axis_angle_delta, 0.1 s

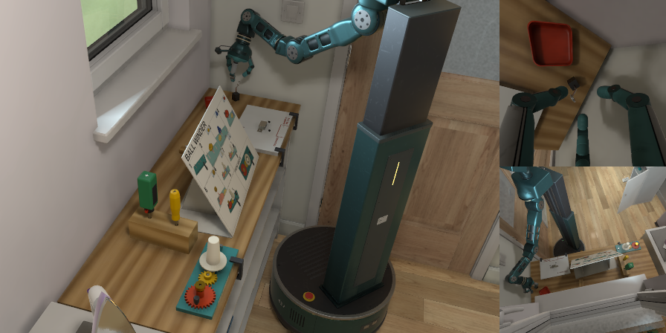R 610 176 926, 26 -3 -97, 63 -75 19, 54, tips 0 -35 152, 30 17 152, -31 18 153. Base. Camera -1082 1185 1927, 67 -44 -60, -51 -86 6

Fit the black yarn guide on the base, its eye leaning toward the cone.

position: -0.1 0.0 -0.7; gripper: 4.8; thumb: 0.0 0.4 0.0; index: -0.4 -0.2 0.0; middle: 0.5 -0.3 0.0
base: 0.0 0.0 0.0
